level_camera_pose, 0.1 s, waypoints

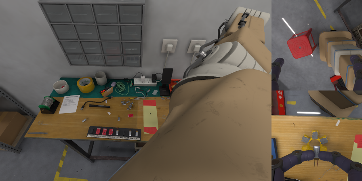R 236 626 275, 1 100 -1, -100 1 5, 5, tips 0 -12 130, 0 11 130. L -380 349 -159, 0 100 0, 57 0 82, 126, tips 0 75 146, 0 -74 147. Base. Head -55 50. Camera 689, 0 77 64, 100 0 0
R559656319501600499400501505005t500500500i500500500 L405587210500600500557500582126t500500500i500500500 B500500500 E500500

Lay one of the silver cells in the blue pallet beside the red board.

R566657321500600500400500508000t500503499i500496497
